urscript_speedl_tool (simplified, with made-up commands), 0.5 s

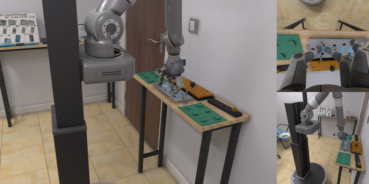R 204 510 1216, 11 98 16, -42 -10 90, 9, tips 0 -17 176, 30 95 176, 0 16 178, -30 94 177. Base. Camera 1427, 1 40 91, 100 -3 0

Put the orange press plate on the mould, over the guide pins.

speedl(in_tool([-0.198, 0.080, 0.026, 0.13, 0.18, -0.01]), a=5)
rq_move(182)
set_thumb([0.000, -0.031, 0.000])
set_index([0.000, 0.057, -0.037])
set_middle([0.000, 0.029, 0.000])
set_ring([0.000, 0.055, -0.036])
set_base([0.000, 0.000, 0.000])
